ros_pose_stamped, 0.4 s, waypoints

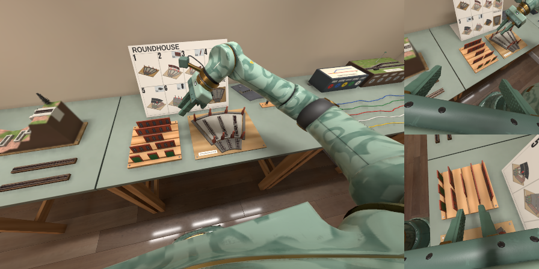R 515 -43 153, 9 64 -76, 100 -9 4, 26. L 337 348 324, 54 -54 -64, -71 -70 -1, 110. Base. Camera 143 -19 476, 59 -16 -79, -25 -97 0
right_pose: {position: {x: 0.5148, y: -0.0428, z: 0.1534}, orientation: {x: -0.686, y: -0.640, z: -0.268, w: 0.219}}
right_gripper: {position: 0.0262}
left_pose: {position: {x: 0.3375, y: 0.3476, z: 0.3237}, orientation: {x: 0.835, y: -0.351, z: 0.392, w: 0.161}}
left_gripper: {position: 0.1100}
base: {forward: 0.0000, left: 0.0000, turn_left: 0.000}

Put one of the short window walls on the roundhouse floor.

right_pose: {position: {x: 0.5041, y: 0.0117, z: 0.1357}, orientation: {x: -0.677, y: -0.635, z: -0.270, w: 0.254}}
left_pose: {position: {x: 0.3371, y: 0.3475, z: 0.3236}, orientation: {x: 0.834, y: -0.352, z: 0.393, w: 0.161}}
base: {forward: -0.0001, left: 0.0000, turn_left: 0.000}
